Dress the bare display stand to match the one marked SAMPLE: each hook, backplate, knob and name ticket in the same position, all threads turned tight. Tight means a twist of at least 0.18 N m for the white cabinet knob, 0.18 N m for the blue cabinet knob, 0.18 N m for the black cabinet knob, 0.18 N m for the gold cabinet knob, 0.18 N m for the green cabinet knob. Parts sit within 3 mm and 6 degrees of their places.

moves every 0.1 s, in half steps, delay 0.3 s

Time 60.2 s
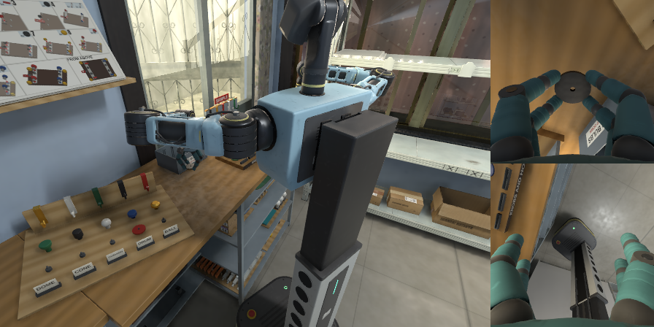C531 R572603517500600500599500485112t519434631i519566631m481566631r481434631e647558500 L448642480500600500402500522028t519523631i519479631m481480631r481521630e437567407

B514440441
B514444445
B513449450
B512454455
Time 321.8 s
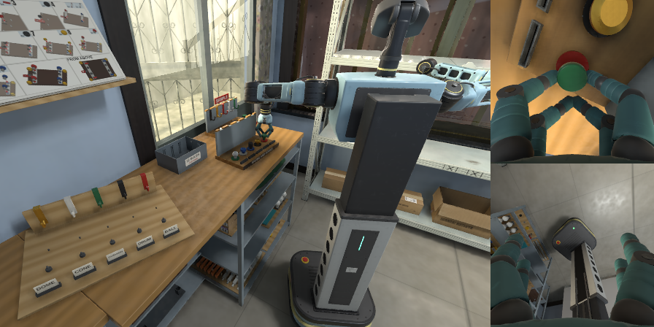C531 R709603535500600500567500425112t519434631i519566631m481566631r481434631e756558474 L535656587500600501403500524027t519521630i519478630m481497629r481506629e515574518

L509498476500642500500
L503498475500642500500
L498498476500642500500
L492498476500642500500
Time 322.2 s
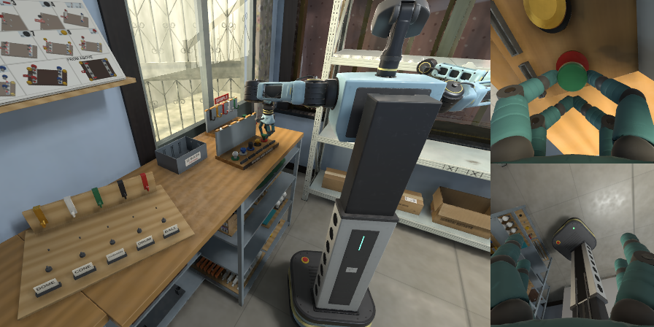C531 R710603535500600500567500425112t519434631i519566631m481566631r481434631e756558474 L538656585500600500456500590027t519521630i519478630m481497629r481506629e515573517

L489498479500642500500
L483498483500642500500e490490486
L480496486500642500500e493488491
L478498492502642501500
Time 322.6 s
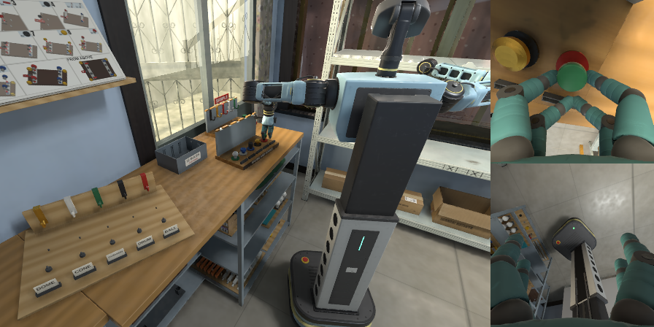C531 R710603535500600500567500425112t519434631i519566631m481566631r481434631e756558474 L538656581500600500542500591027t519521630i519478630m481497629r481506629e513572514

L478498496502640501500
L478498502502642501500
L478498507500642500500
L481496510500634500500
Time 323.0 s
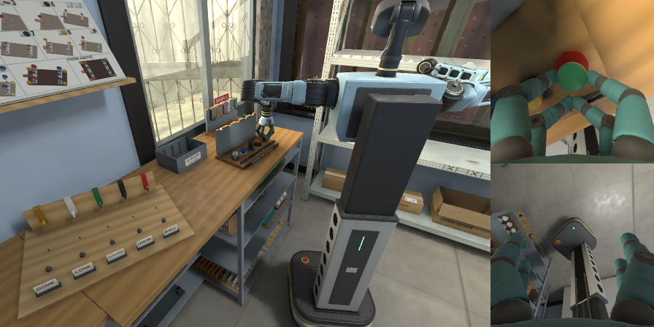C531 R710603535500600500567500425112t519434631i519566631m481566631r481434631e756558474 L535656578500600500597500525027t519521630i519478630m481497629r481506629e511571511

L488496508500592500500
L496498505502546501500
hold
hold
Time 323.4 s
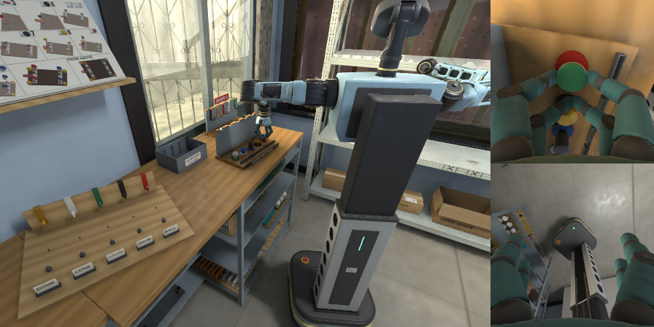C531 R709603535500600500567500425112t519434631i519566631m481566631r481434631e756558474 L531656579500600500581500442027t519521630i519478630m481497629r481506629e510571511

L502496501500502500500
hold
hold
Lt499481493i500530486m500525483r500474483
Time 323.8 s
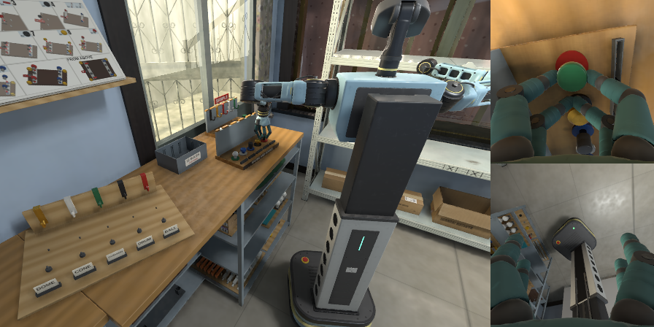C531 R710603535500600500567500425112t519434631i519566631m481566631r481434631e756558474 L530656579500600501568501427027t520521630i519478630m481497629r481506629e511571511

Lt500493498i500511496m500509495r500491495
Lt500501500i500499500m500499500r500501500
L502498501500502500500t500503500i500497500m500497500r500503500
Lt500504500i500495500m500495500r500505500
L501496498t499509500i500491500m500481501r500517501
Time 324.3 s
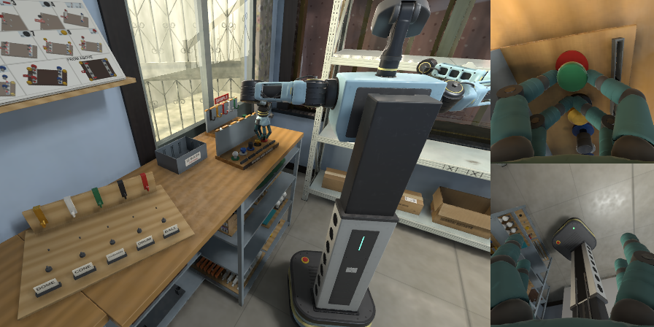C531 R710603535500600500567500425112t519434631i519566631m481566631r481434631e756558474 L530656579500600500568500427028t520522630i519478630m481496629r481506629e511571511

L501478498i500494500m500481501r500517501
L499454497500498500500t499502501i500499501m500484501r500514501
L497426497500486500500t500497501i500502501
L495408496500466500500m500496500
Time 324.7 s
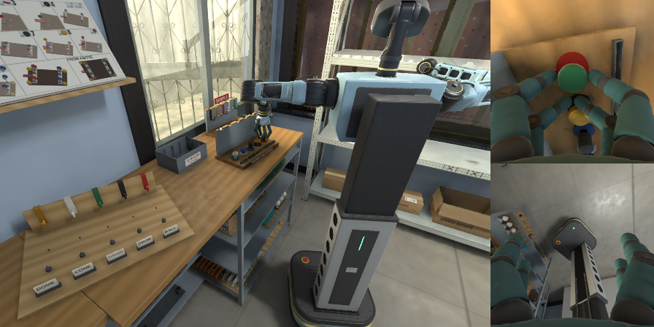C531 R710603535500600500567500425112t519434631i519566631m481566631r481434631e756558474 L530656580500600500567500426038t520527630i519473630m481489630r481513630e511571511

L493410497500436500500r500502500
L488424498500412500500t500499500i500501500
L484442496498396499500
L484452496498392499500e494482493
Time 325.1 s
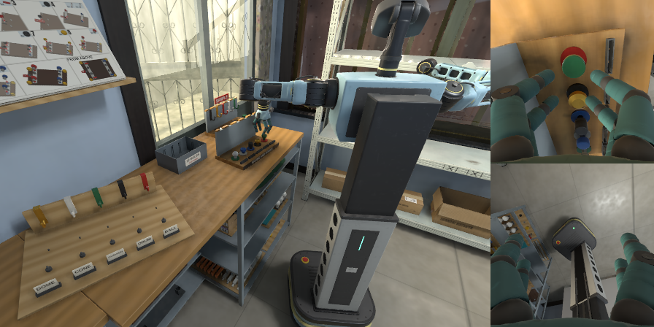C531 R710603535500600500567500425112t519434631i519566631m481566631r481434631e756558474 L530644580500600501573501432041t519528631i519472631m481474631r481526631e509568508

L484458496498392499500
L486460497500392500500
L484462496500392500500
L484462496500392500500
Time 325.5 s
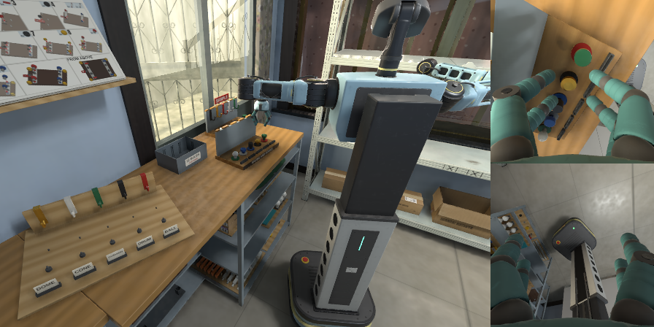C531 R710603535500600500567500425112t519434631i519566631m481566631r481434631e756558474 L527633579500600500599500485039t519528631i519472631m481473631r481527631e508566506

L484462496500392500500
L486462497500392500500
L486462497500392500500
L486464497500398500500
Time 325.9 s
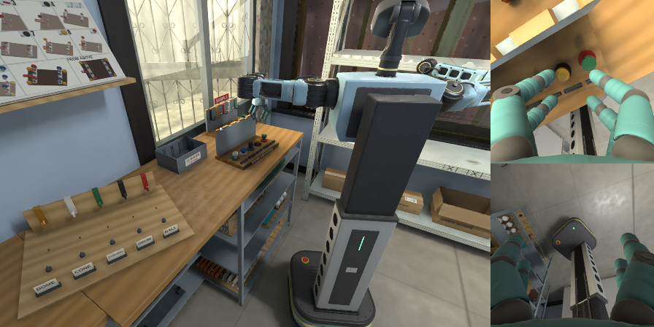C531 R710603535500600500567500425112t519434631i519566631m481566631r481434631e756558474 L525626579500600500586500550039t519528631i519472631m481473631r481527631e507564504

L489470496498414499500
L491476496498436499500
L495486496500462500500
hold
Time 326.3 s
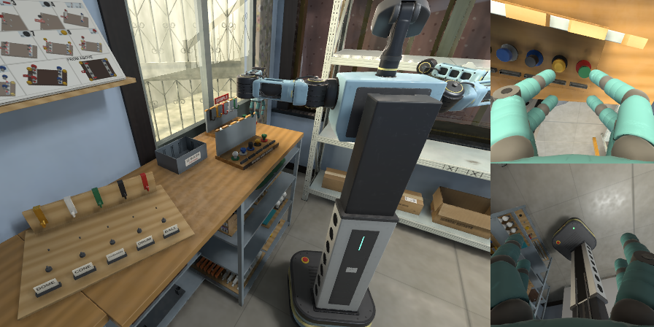C531 R710603535500600500567500425112t519434631i519566631m481566631r481434631e756558474 L522619579500600500537499593039t519528631i519472631m481473631r481527631e506563503

hold
hold
hold
B498505505
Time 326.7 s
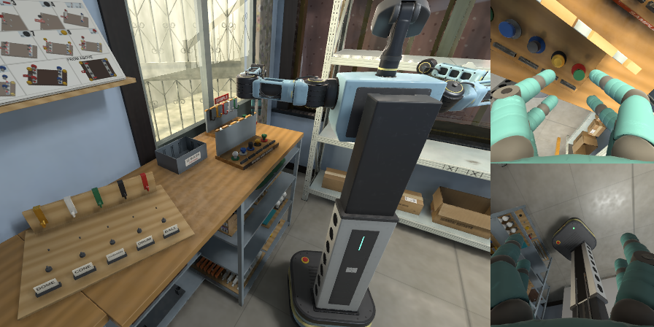C531 R710603535500600500567500425112t519434631i519566631m481566631r481434631e756558474 L521616578501600500507500600039t519528631i519472631m481473631r481527631e506563503

B494513515
L495500496500500500500 B490523526
B485531536
B481539544
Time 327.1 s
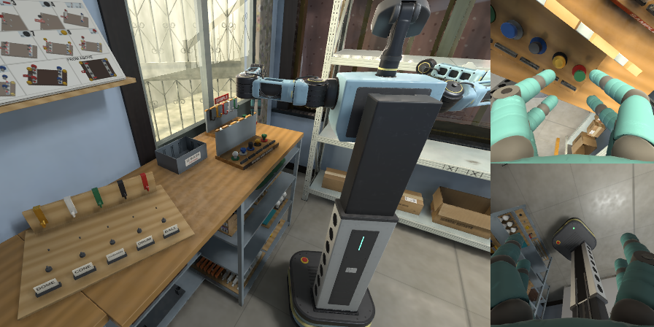C531 R708604536499600500567500426112t519434631i519566631m481566631r481434631e755558475 L519616577500600500506500600039t519528631i519472631m481473631r481527631e505563502

B478546552
B475552559
B472556564
B471558567
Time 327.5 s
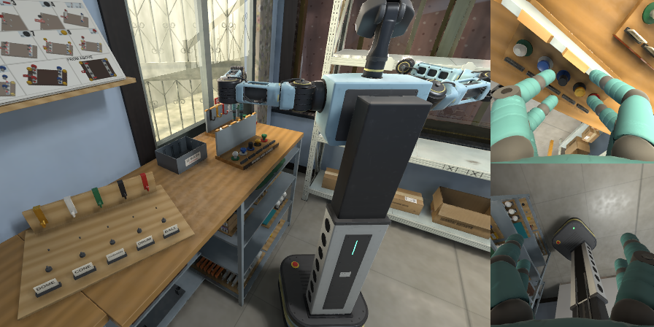C531 R682603538500600500576500435112t519434631i519566631m481566631r481434631e739558483 L489616557500600500495500600039t519528631i519472631m481473631r481527631e488563484

B470560569
L501498496 B469560570
B470559568
B472556565
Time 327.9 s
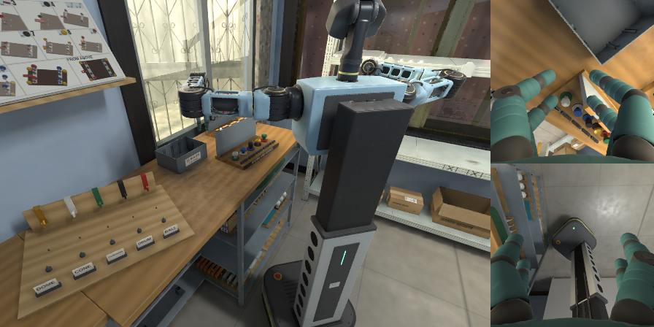C531 R640603536500600500587500451112t519434631i519566631m481566631r481434631e708558492 L447616517500600500475500597039t519528631i519472631m481473631r481527631e460563446

B475552560
B477546553
B481540545
B485532536
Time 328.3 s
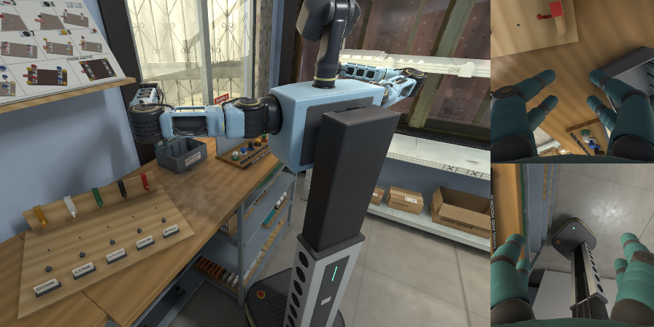C531 R597603525500600500595500469112t519434631i519566631m481566631r481434631e672558496 L412616468500600501456500590039t519528631i519472631m481473631r481527631e440563401

B489523527
B493514517
hold
hold
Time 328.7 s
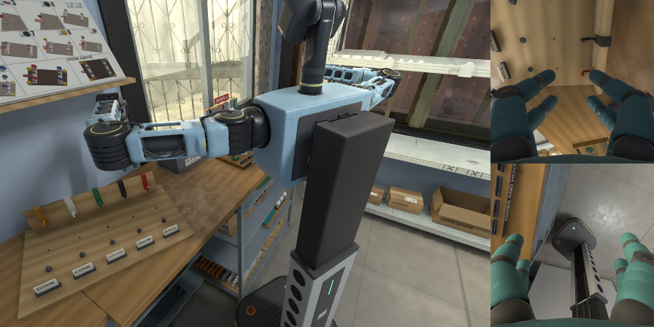C531 R571603514500600500598500481112t519434631i519566631m481566631r481434631e647558495 L395616433500600501445500584039t519528631i519472631m481473631r481527631e431563368

hold
hold
hold
hold
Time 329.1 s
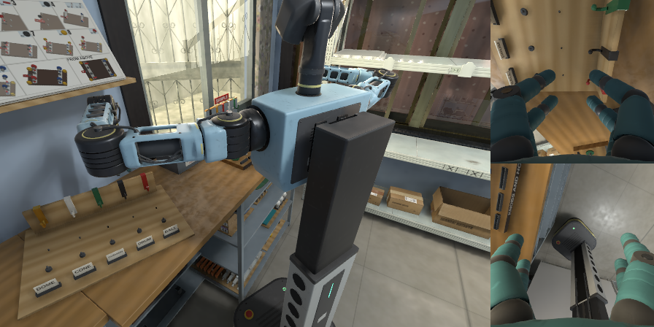C531 R569604513500600500599500483112t519434631i519566631m481566631r481434631e642558494 L394616429500600500443500582039t519528631i519472631m481473631r481527631e430563361

hold
hold
hold
hold
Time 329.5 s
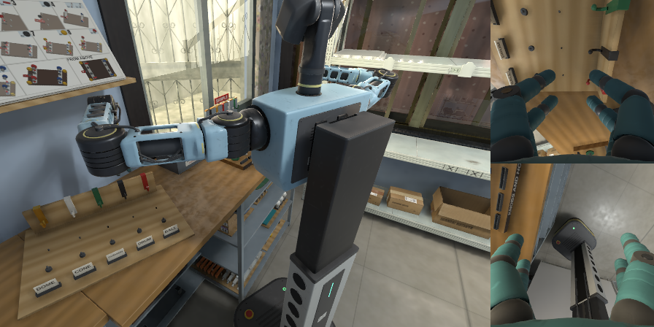C531 R568603512500600500599500484112t519434631i519566631m481566631r481434631e642558494 L394616428500600500443500582039t519528631i519472631m481473631r481527631e430563360

hold
hold
L494512511t500495500i500505500m500504500r500496500
L485526524
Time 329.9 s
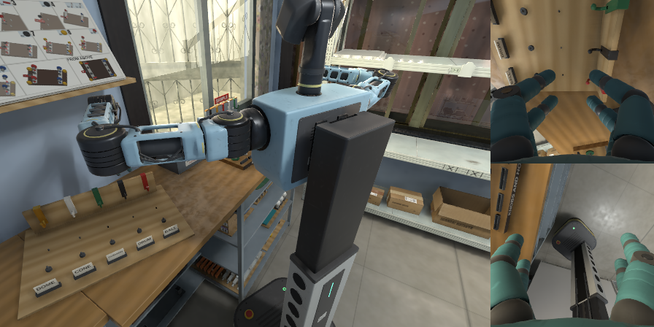C531 R568603513500600500599500483112t519434631i519566631m481566631r481434631e642558494 L394616429500600500443500582039t519528631i519472631m481473631r481527631e430563361

L473546543500498500500t500498500i500502500m500501500r500498500
L464560557t500494498i500509497m500509498r500491498
L458572567t500499499i500502499m500500501r500499500
L458578567501498503500t500494498i500509497m500508498r500492498
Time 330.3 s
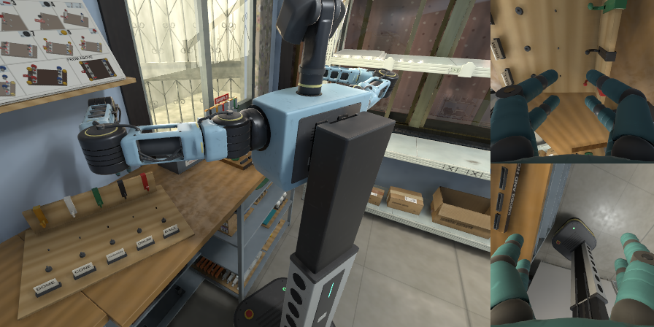C531 R568603512500600500599500483112t519434631i519566631m481566631r481434631e642558494 L392619431500600500443500582032t519524631i519476631m481476631r481525631e429563363

L467580554t500502501i500498501m500498501r500502501
L478580536i500497501
L489566519
L495550507501500503500
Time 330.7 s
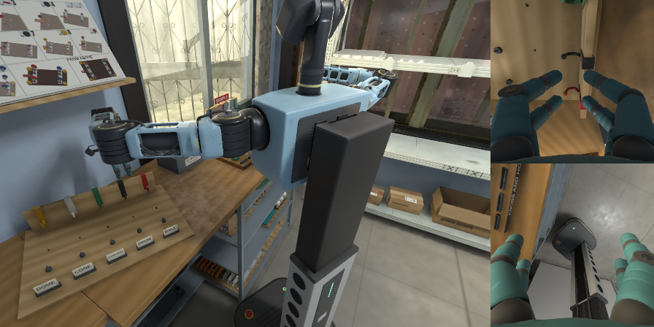C531 R568603513500600500599500483112t519434631i519566631m481566631r481434631e642558494 L384632443501600500442501582022t519520630i519482629m481480630r481519630e427567378

L499526502
hold
hold
L501500498
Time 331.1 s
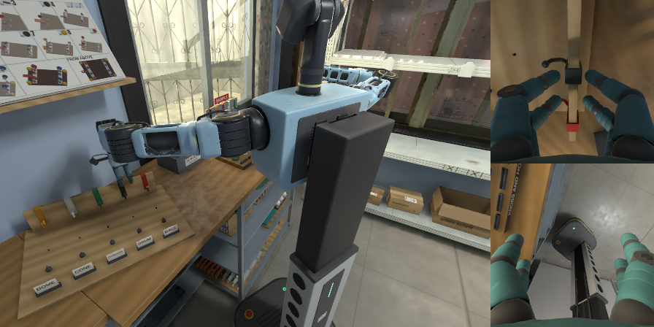C531 R568603513500600500599500483112t519434631i519566631m481566631r481434631e643558494 L382644447501600500442501581029t519523631i519478631m481478631r481522631e428572387

hold
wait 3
Lt500494500i500505501
hold
Li500505501
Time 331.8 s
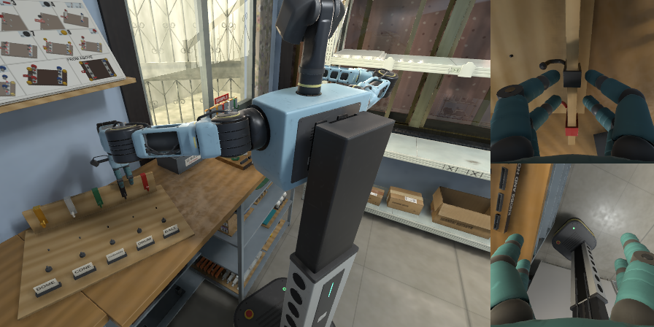C531 R568603513500600500599500483112t519434631i519566631m481566631r481434631e643558494 L382645447500600500442500581029t519523631i519478631m481478631r481522631e428572388

Li500507500
Li500507499
Li500508499
Lt499499500i500508499
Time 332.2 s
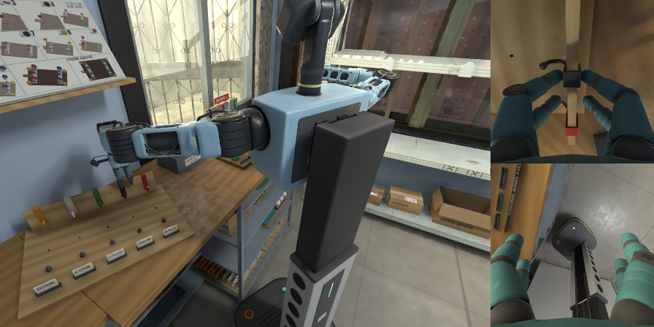C531 R568603513500600500599500483112t519434631i519566631m481566631r481434631e643558494 L382644447500600500442500581019t519517631i519482632m481478631r481522631e428572388

hold
Lt499497499i500508498
Lt499496499
Lt500495498
Lt500494498
hold
L503496499
L503478499
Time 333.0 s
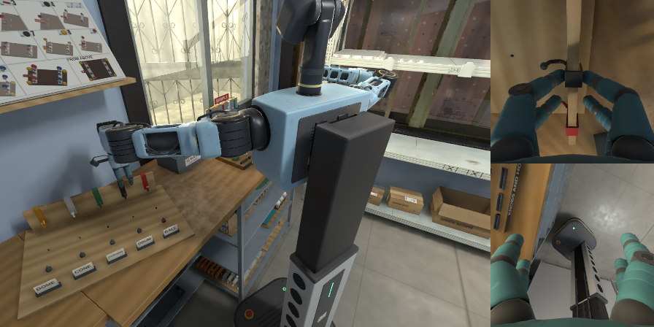C531 R568603513500600500599500483112t519434631i519566631m481566631r481434631e642558494 L382644447500600500442500581015t518517631i519486633m481478631r481522631e428572388

L503458499
L502440501
L506434496
L519432479500496500500
L536436462500486500500
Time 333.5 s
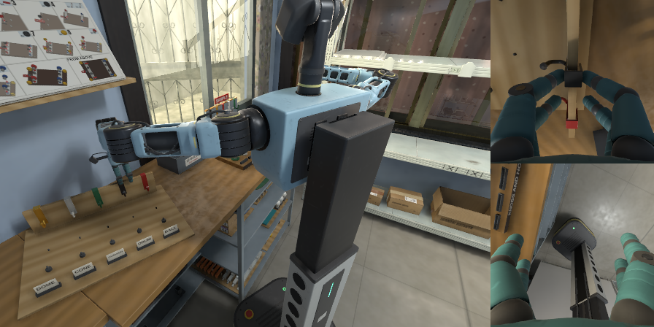C531 R568603513500600500599500483112t519434631i519566631m481566631r481434631e642558494 L382640447500600500442500581016t518517631i519485633m481478631r481522631e428571387

L553440462500454500500
L565444475498420499500
L567450493499398497500
L562454506499394497500e500484487
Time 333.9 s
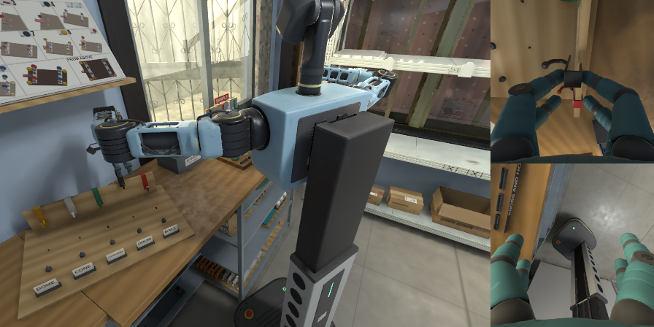C531 R568603513500600500599500483112t519434631i519566631m481566631r481434631e642558494 L385629443499600501437499578015t518517631i519485633m481478631r481522631e427567380

L551462511499408497500e498486495
L540472508499430497500e500490500
L523484502499458497500e499498502
L511492500e499500502
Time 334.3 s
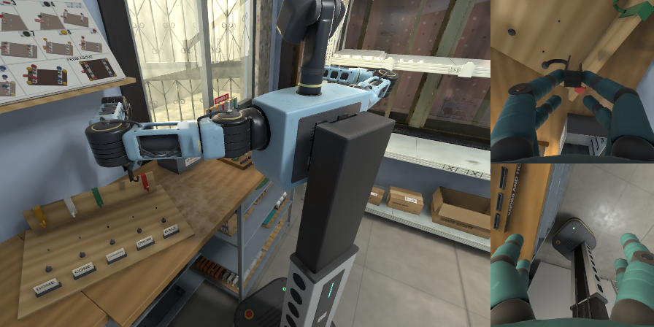C531 R568603513500600500599500483112t519434631i519566631m481566631r481434631e642558494 L396620442499600500404499529015t518517631i519485633m481478631r481522631e427564372

Le499500504
hold
hold
B500500499
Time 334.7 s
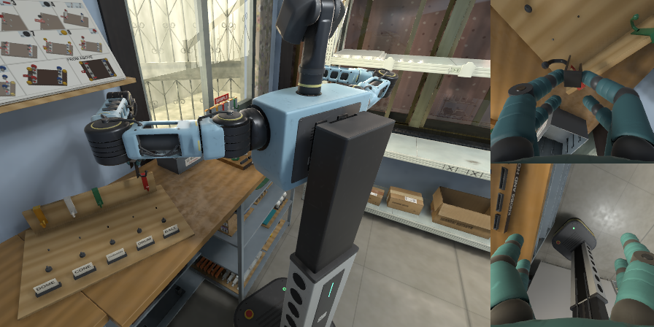C531 R568603513500600500599500483112t519434631i519566631m481566631r481434631e642558494 L400617443500600500400500505015t518517631i519485633m481478631r481522631e427563372

B500497493
B501492481
B501486468
B501480456
B501475445
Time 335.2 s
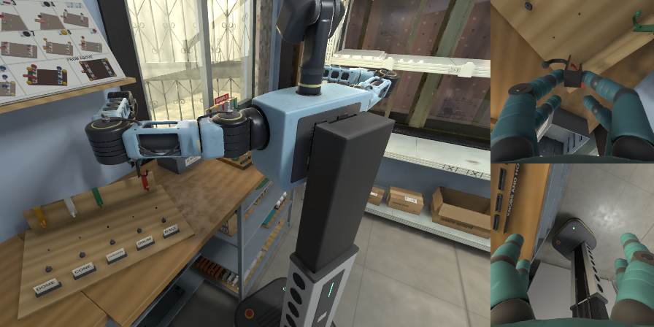C531 R570603512500600500598500482112t519434631i519566631m481566631r481434631e644558494 L401617446501600500400501506015t518517631i519485633m481478631r481522631e427563373

B501471436
B500469430
B500468427
B500467426
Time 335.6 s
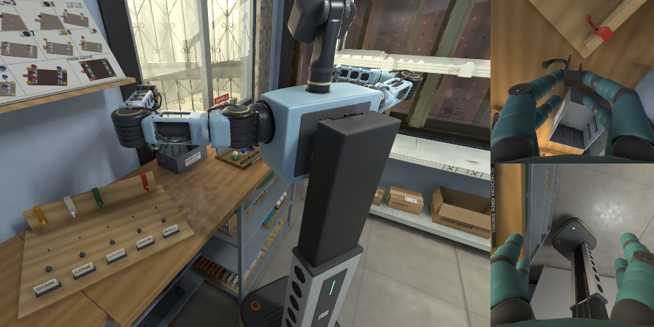C531 R595603515500600500595500468112t519434631i519566631m481566631r481434631e662558486 L418617473500600500402500521015t518517631i519485633m481478631r481522631e432563394

B500468427
B501470431
B501473438
B501477448
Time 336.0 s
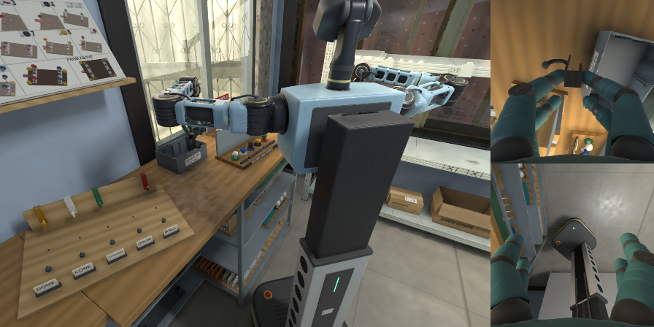C531 R631603510500600500585500448112t519434631i519566631m481566631r481434631e690558468 L449617509500600499409500542015t518517631i519485633m481478631r481522631e446563428

B500482459
B500487471
B501493484
hold
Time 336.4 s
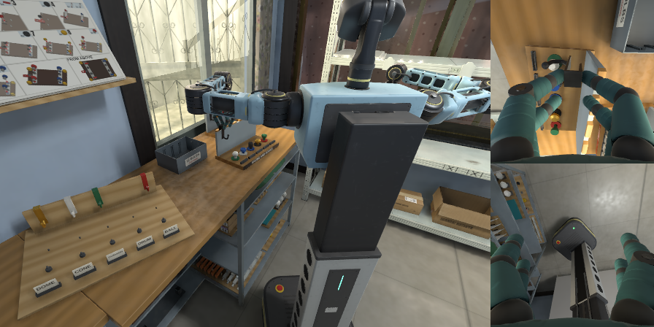C531 R660604501499600500575500434112t519434631i519566631m481566631r481434631e710558448 L481617532500600499418500557015t518517631i519485633m481478631r481522631e463563454

hold
hold
hold
hold
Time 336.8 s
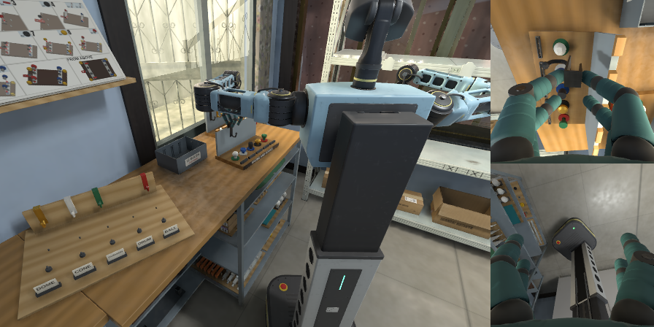C531 R666603498500600500572500431112t519434631i519566631m481566631r481434631e716558441 L488617536500600499420500560015t518517631i519485633m481478631r481522631e469563462

hold
hold
hold
hold
